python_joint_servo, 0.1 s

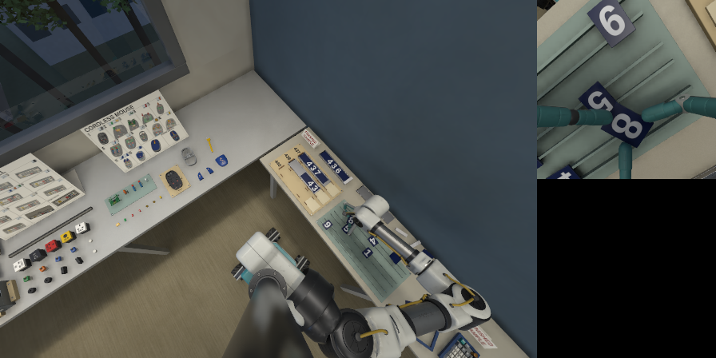R joints 74 43 -108 117 65 -72 68, 454 -132 17, -2 0 -100, 97 22 -2, 37, tips 0 -23 166, 23 12 167, -23 12 167. Torso joints 453. Base. Camera 20 30 1145, 26 25 -93, 69 -72 -1
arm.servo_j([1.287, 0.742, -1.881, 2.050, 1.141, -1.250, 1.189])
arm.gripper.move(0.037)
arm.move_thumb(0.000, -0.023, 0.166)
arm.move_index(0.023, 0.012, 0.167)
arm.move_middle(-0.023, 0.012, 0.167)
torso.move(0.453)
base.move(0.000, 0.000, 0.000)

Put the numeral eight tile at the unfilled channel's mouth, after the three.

arm.servo_j([1.250, 0.549, -1.840, 1.959, 1.147, -1.293, 1.493])
arm.gripper.move(0.022)
arm.move_thumb(0.000, -0.022, 0.165)
arm.move_index(0.017, 0.010, 0.165)
arm.move_middle(-0.017, 0.010, 0.165)
